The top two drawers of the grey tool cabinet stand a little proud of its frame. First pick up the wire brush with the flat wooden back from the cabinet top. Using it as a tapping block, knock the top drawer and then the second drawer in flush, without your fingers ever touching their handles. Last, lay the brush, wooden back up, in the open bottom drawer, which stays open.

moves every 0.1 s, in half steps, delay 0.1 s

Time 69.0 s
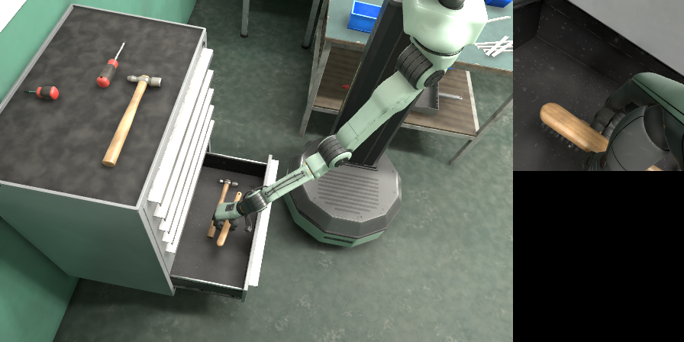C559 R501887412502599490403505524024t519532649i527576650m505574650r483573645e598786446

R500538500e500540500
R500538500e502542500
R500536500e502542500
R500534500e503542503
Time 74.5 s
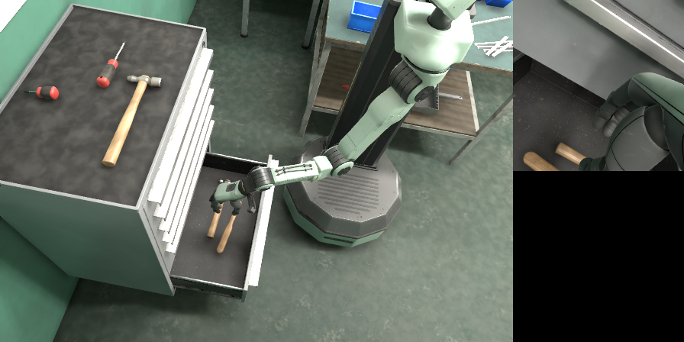C559 R501843412502599490403505524044t519524649i527587650m505588650r484588646e607805450

done
